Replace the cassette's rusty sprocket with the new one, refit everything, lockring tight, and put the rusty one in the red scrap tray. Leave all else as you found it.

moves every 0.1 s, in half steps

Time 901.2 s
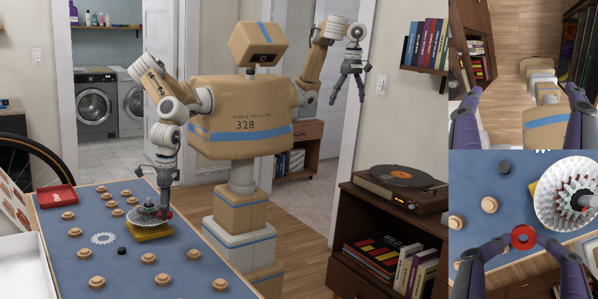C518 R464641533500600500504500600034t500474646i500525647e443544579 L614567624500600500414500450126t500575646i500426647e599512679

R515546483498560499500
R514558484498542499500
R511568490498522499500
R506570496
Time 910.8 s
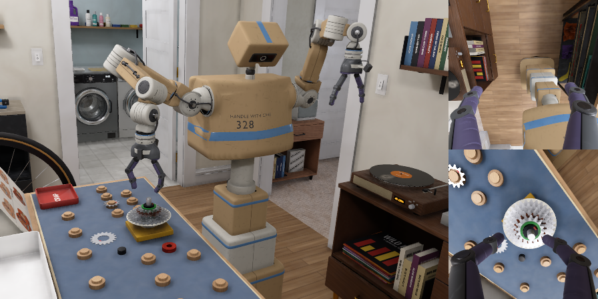C518 R446632557499600501596501472060t500462646i500538647e420540600 L614567624500600500414500450126t500575646i500426647e599512679

R521498483
hold
hold
hold
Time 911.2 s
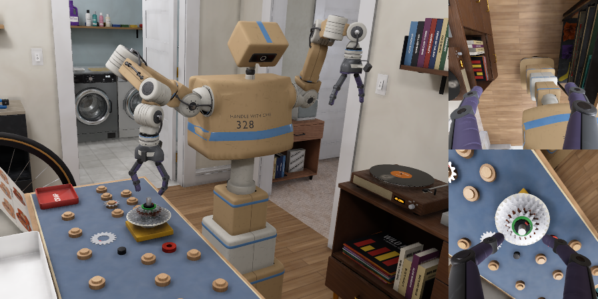C518 R448632555500600500596500473060t500462646i500538647e422540598 L614567624500600500414500450126t500575646i500426647e599512679

R499516502
R499534502
R499546502
R501542503
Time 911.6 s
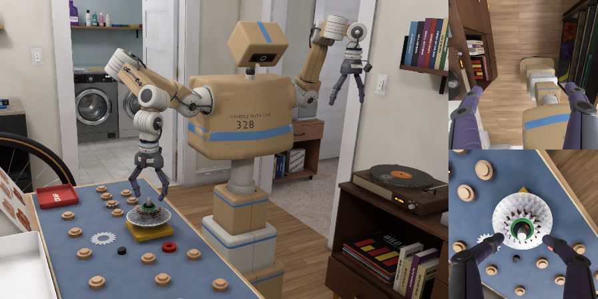C518 R448638554500600500596500473060t500462646i500538647e421543596 L614567624500600500414500450126t500575646i500426647e599512679

R500534504
R500520504
R500508504
hold
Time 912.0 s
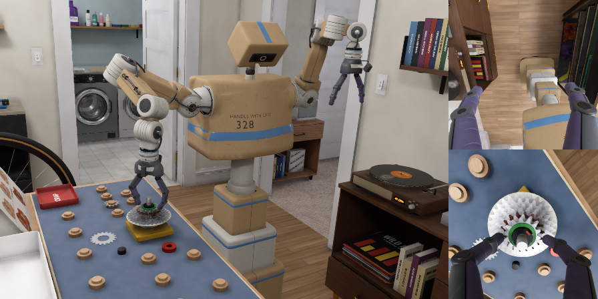C518 R448644555500600500596500473060t500462646i500538647e420547594 L614567624500600500414500450126t500575646i500426647e599512679

R501498503
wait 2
Rt500506500i500494500
Rt500512500i500488500
Rt500512500i500488500
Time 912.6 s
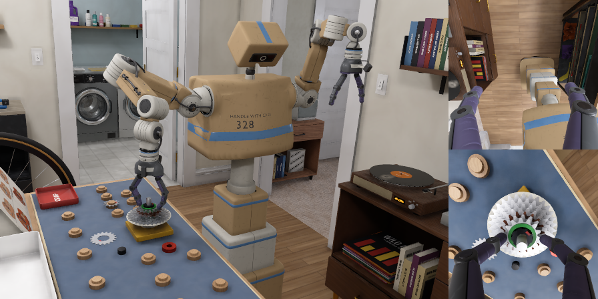C518 R448644555500600500596500473047t500468646i500532647e420547594 L614567624500600500414500450126t500575646i500426647e599512679

Rt500511500i500488500
Rt500504499i500494499
Rt500506498i500491498
R501498503t500507498i500489497
R500488504t500509498i500488497
R500476504t500510497i500487496
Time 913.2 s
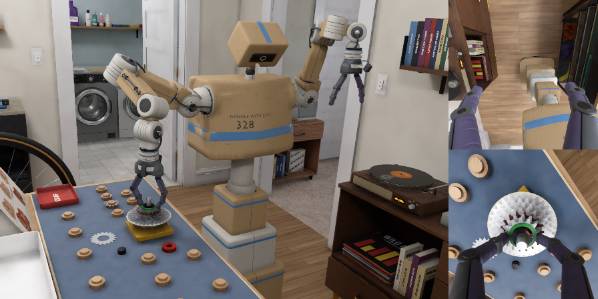C518 R448643555500600500596500473042t500470646i500529647e420546594 L614567624500600500414500450126t500575646i500426647e599512679

R500466504i500485496
R498458504t500511497i500484495
R485446500
R465442495
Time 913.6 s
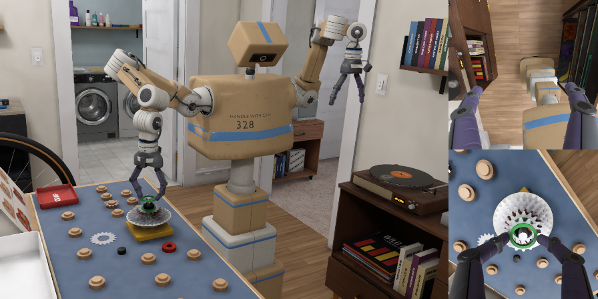C518 R447635554500600500596500473042t500471646i500529647e420542597 L614567624500600500414500450126t500575646i500426647e599512679

R436462490
R412490486
R397514483
R400526482
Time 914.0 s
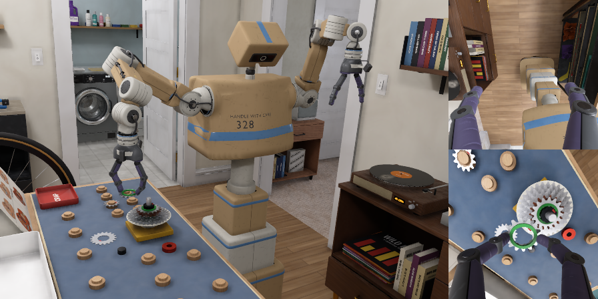C518 R431632551501600500596499473042t500471646i500529647e417542601 L614567624500600500414500450126t500575646i500426647e599512679

R404534484
R406542485
R410546485
R411550487
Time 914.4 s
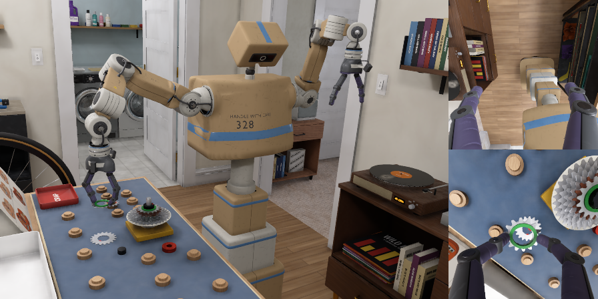C518 R411641547501600501596499473042t500471646i500529647e415549599 L614567624500600500414500450126t500575646i500426647e599512679

R414552486
R422556488
R442556491
R462556496
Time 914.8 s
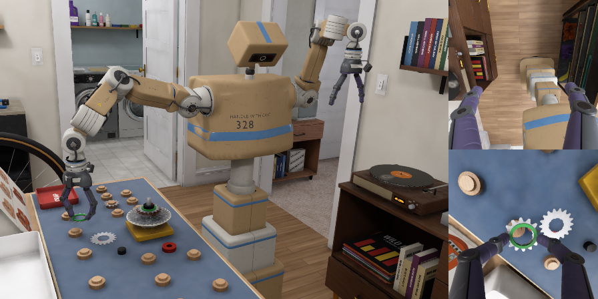C518 R396651544501600501596500473042t500471646i500529647e416559592 L614567624500600500414500450126t500575646i500426647e599512679

R480546500
R495532502
R500522504
R502516505
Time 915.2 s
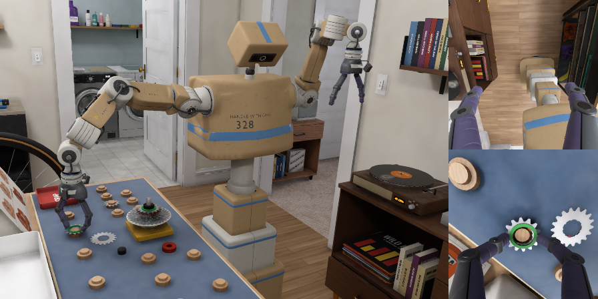C518 R393660544500600500596500473042t500471646i500529647e416565590 L614567624500600500414500450126t500575646i500426647e599512679

R501508503
hold
hold
hold
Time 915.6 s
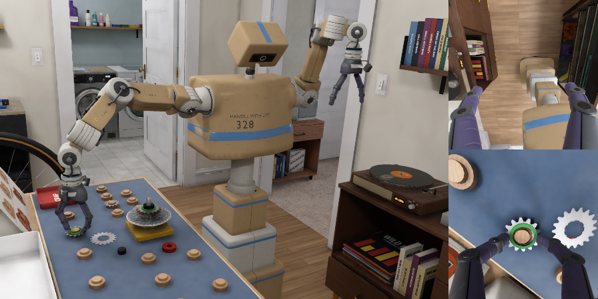C518 R393662543500600500596500473042t500471646i500529646e416565590 L614567624500600500414500450126t500575646i500426647e599512679

R500498504t500509497i500486496
R502496505t500501499i500496499
Rt500491500i500508500
R502492505t500488500i500513500
R501478507t500487500i500515500
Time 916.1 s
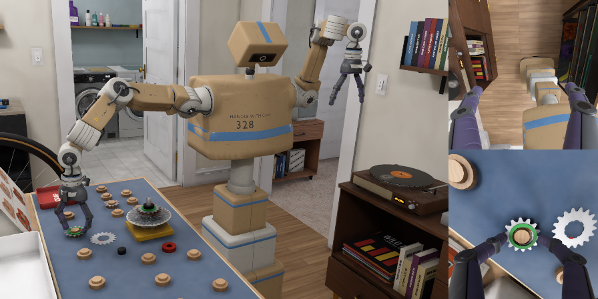C518 R393662543500600500596500473053t500464646i500533646e416565590 L614567624500600500414500450126t500575646i500426647e599512679

R506462507i500509500
R521440507t500498500i500503500
R537426511
R559426516e502442525
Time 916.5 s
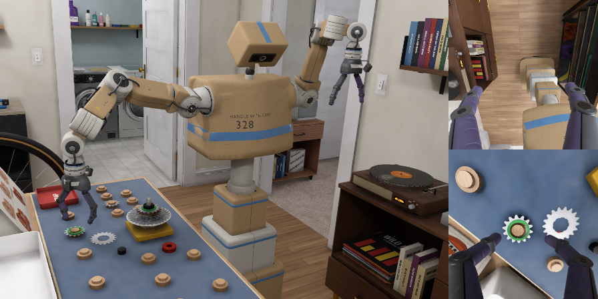C518 R396651544500600500596500473068t500457646i500542646e415558593 L614567624500600500414500450126t500575646i500426647e599512679

R576436522e503444528
R586444524
R588448523501500498500
R589450521
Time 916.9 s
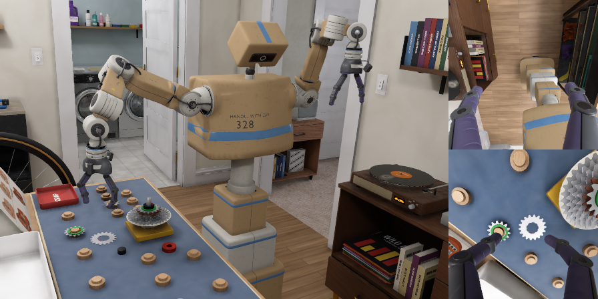C518 R413640548499600499596500473067t500458646i500542646e415548600 L614567624500600500414500450126t500575646i500426647e599512679

R591452522
R596460522
R598472521
R598484521
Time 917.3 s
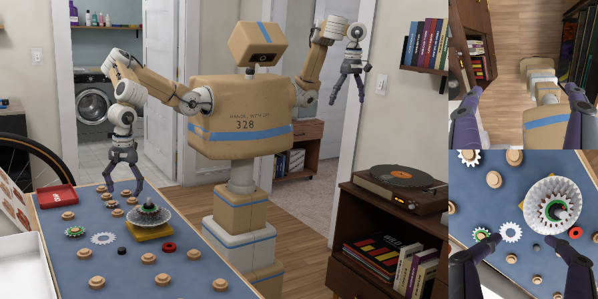C518 R432632551499600499596501473067t500458646i500542646e417543601 L614567624500600500414500450126t500575646i500426647e599512679

R591494522
R573500518
R551500513
R530500507
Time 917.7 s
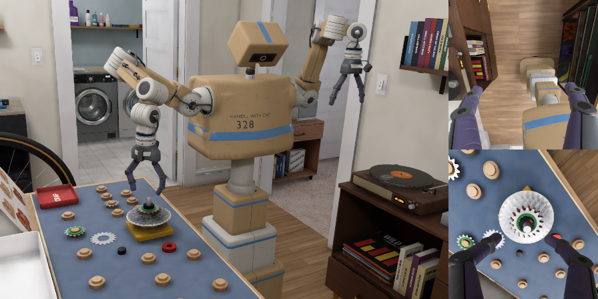C518 R447632554499600500596501473067t500458646i500542646e420542598 L614567624500600500414500450126t500575646i500426647e599512679

R511498505
hold
hold
R501518503
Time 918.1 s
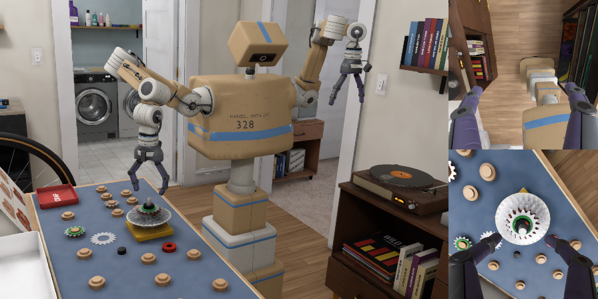C518 R448632555500600500596500473067t500458646i500542646e420542598 L614567624500600500414500450126t500575646i500426647e599512679

R501538503
R503548503
R501548503
R500538504
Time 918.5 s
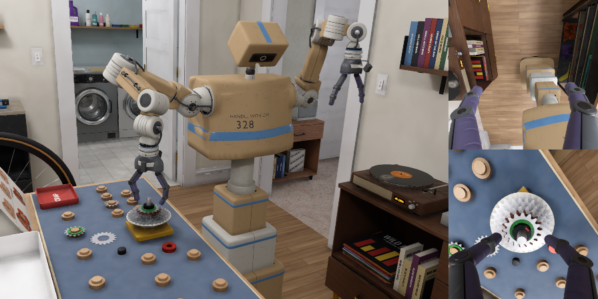C518 R448641555500600500596500473067t500458646i500542646e420547594 L614567624500600500414500450126t500575646i500426647e599512679

R500524504
R500510504
R501502503
hold
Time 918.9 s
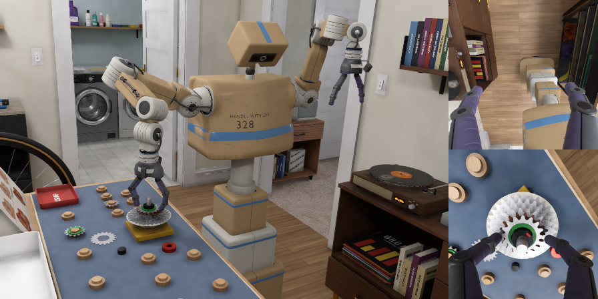C518 R448645555500600500596500473067t500458646i500542646e419549593 L614567624500600500414500450126t500575646i500426647e599512679

hold
Rt500506500i500494500
Rt500512500i500488500
Rt500512500i500488500
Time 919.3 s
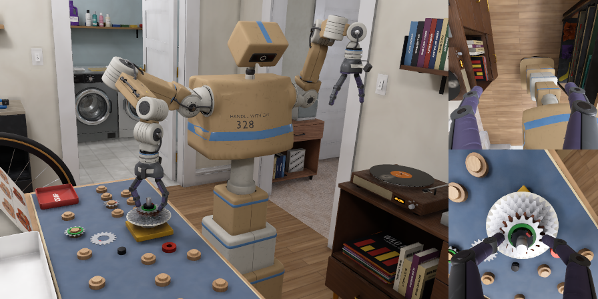C518 R448645555500600500596500473055t500464646i500536647e419549593 L614567624500600500414500450126t500575646i500426647e599512679

Rt500498500i500493500
Rt500503499i500494499
Rt500508499i500489498
R498496504t500511499i500488498
R500486504i500487497
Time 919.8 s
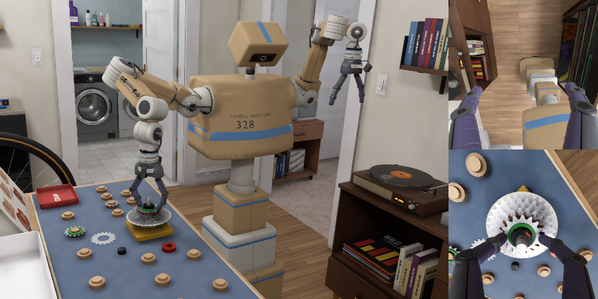C518 R448645555500600500596500473049t500467646i500532647e419549594 L614567624500600500414500450126t500575646i500426647e599512679

R500476504t500511498i500485497
R500468504
R501460503
R501444503
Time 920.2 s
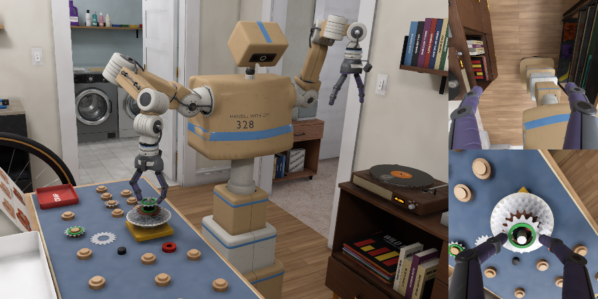C518 R448638555500600500596500473049t500467646i500532647e419546595 L614567624500600500414500450126t500575646i500426647e599512679

R494434508
R456452537e476480551
R421484567e452498575
R407516576e447510581
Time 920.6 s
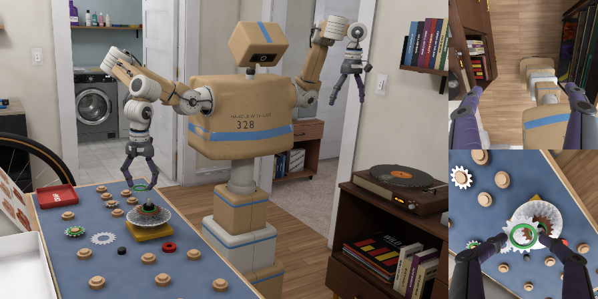C518 R438631563501600499596499473049t500467646i500532647e414542606 L614567624500600500414500450126t500575646i500426647e599512679

R414534572
R426548565
R435558560
R447562548
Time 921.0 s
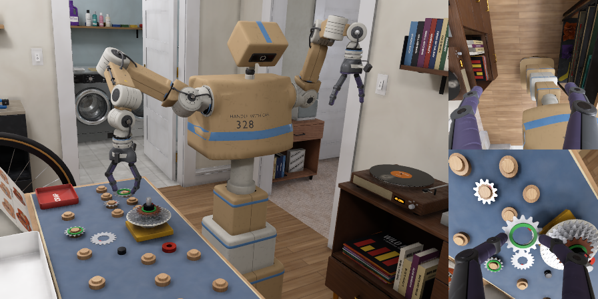C518 R422642575501600500596499473049t500467646i500532647e407544620 L614567624500600500414500450126t500575646i500426647e599512679

R458562538
R472562527
R483560517
R491550509
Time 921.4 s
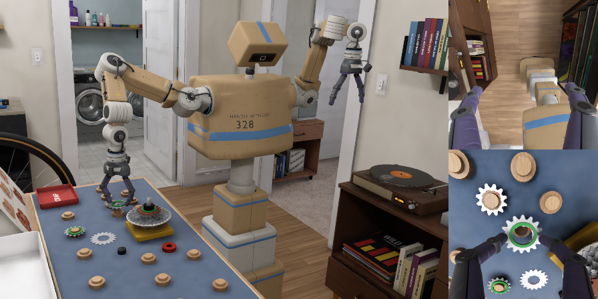C518 R417656580501600500596500473049t500467646i500532647e405549621 L614567624500600500414500450126t500575646i500426647e599512679

R497536505
R500526504
R501518503
R501510503
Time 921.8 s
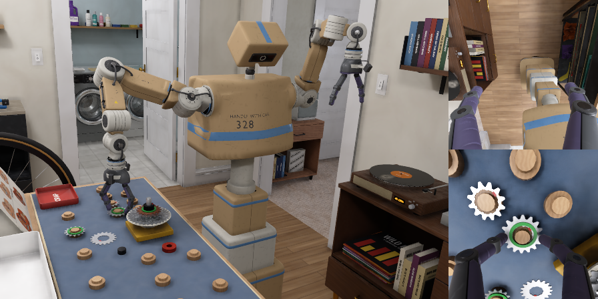C518 R417662580500600500596500473049t500467646i500532647e404553618 L614567624500600500414500450126t500575646i500426647e599512679

R501500503
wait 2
R501498503t500509498i500487497
Rt500500499i500497499
R501496503t500491500i500508500
R501492503t500488500i500513500
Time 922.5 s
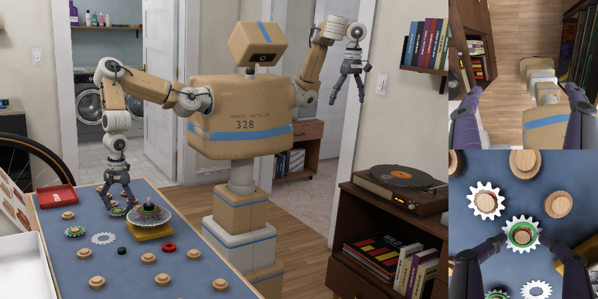C518 R417662580500600500596500473050t500466646i500532646e404553618 L614567624500600500414500450126t500575646i500426647e599512679

R501480503t500487500i500515500
R501464503t500494500i500508500
R507440499
R515422491
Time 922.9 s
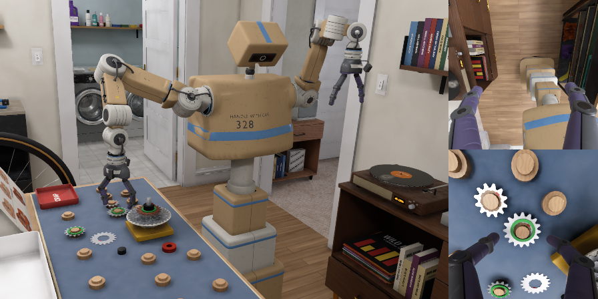C518 R417655580500600500596500473074t500454646i500545647e405549620 L614567624500600500414500450126t500575646i500426647e599512679

R530416479
R544420467
R557428458
R564438452
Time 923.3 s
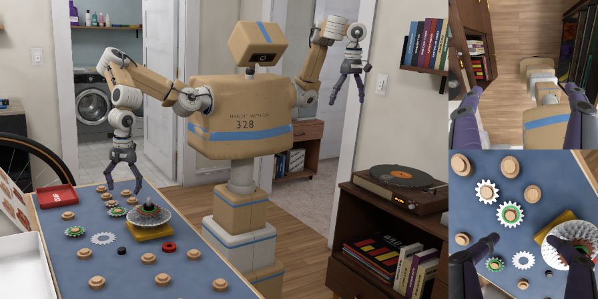C518 R423641575500600500596500473074t500454646i500545647e408544619 L614567624500600500414500450126t500575646i500426647e599512679

R568450448
R571464447e537486435
R574478444e548482430
R571490447e550488430
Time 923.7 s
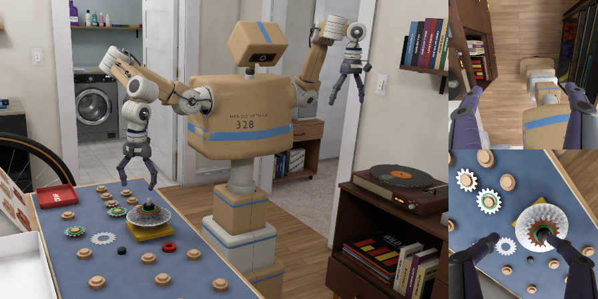C518 R439631562499600500596501473074t500454646i500545647e415541606 L614567624500600500414500450126t500575646i500426647e599512679

R557498458
R539500472
R521498488
R507496499
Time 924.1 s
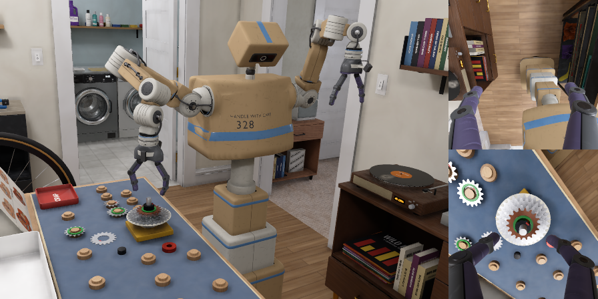C518 R448632555500600500596500473074t500454646i500545647e421541598 L614567624500600500414500450126t500575646i500426647e599512679

hold
R501498503
hold
hold
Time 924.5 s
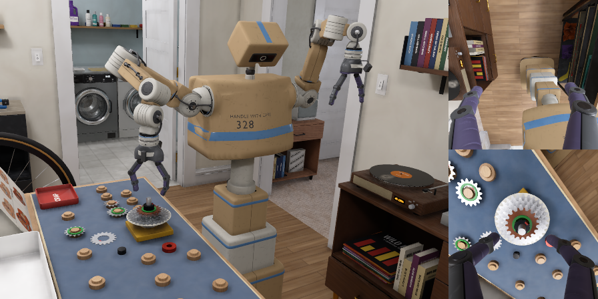C518 R448632555500600500596500473074t500454646i500545647e421541598 L614567624500600500414500450126t500575646i500426647e599512679

R500510504
R500524504
R498540504
R501546503
